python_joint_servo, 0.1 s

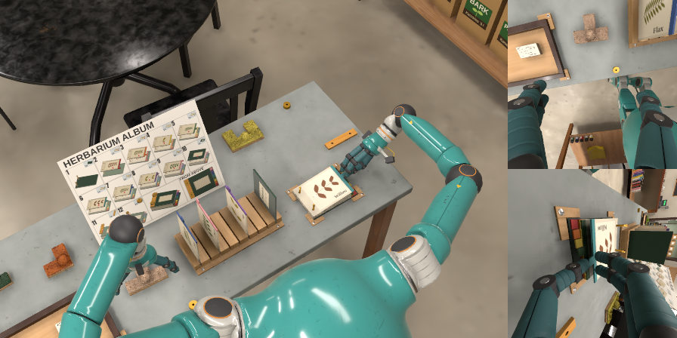R joints 67 71 -49 67 -43 88 79, 504 -291 46, -21 80 -57, -13 56 82, 7, tips 0 -13 145, 12 11 146, -12 11 147. L joints 90 130 -45 136 -53 92 -53, 271 364 243, -1 1 -100, 0 -100 -1, 126, tips 0 75 145, 12 -74 147, -12 -74 147. Torso joints 411. Base. Camera -402 269 1620, 53 -15 -83, -32 -95 -3
right.servo_j([1.171, 1.245, -0.857, 1.168, -0.744, 1.539, 1.379])
right.gripper.move(0.007)
right.move_thumb(0.000, -0.013, 0.145)
right.move_index(0.012, 0.011, 0.146)
right.move_middle(-0.012, 0.011, 0.147)
left.servo_j([1.577, 2.268, -0.779, 2.380, -0.929, 1.606, -0.923])
left.gripper.move(0.126)
left.move_thumb(0.000, 0.075, 0.145)
left.move_index(0.012, -0.074, 0.147)
left.move_middle(-0.012, -0.074, 0.147)
torso.move(0.411)
base.move(0.000, 0.000, 0.000)

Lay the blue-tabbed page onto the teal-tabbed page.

right.servo_j([1.225, 1.307, -0.867, 1.243, -0.794, 1.537, 1.453])
right.move_middle(-0.012, 0.012, 0.147)
left.servo_j([1.577, 2.271, -0.781, 2.380, -0.929, 1.605, -0.925])
